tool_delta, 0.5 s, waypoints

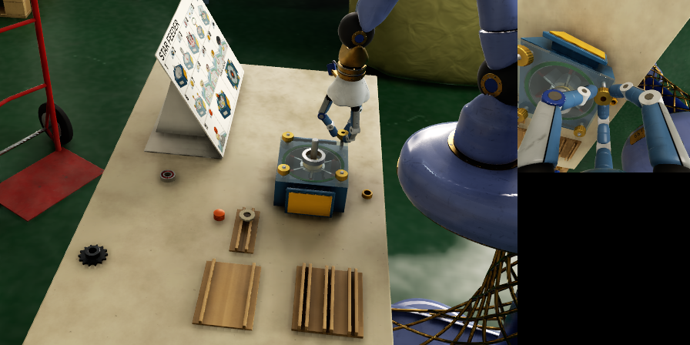R 226 864 1270, 1 100 0, 98 -1 -18, 20, tips 0 -19 145, 15 8 144, -16 9 145. Base. Camera 980, 3 61 79, 100 -4 0

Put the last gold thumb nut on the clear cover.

R500500514500500500485t500514493i480490488m520488488 B500500500
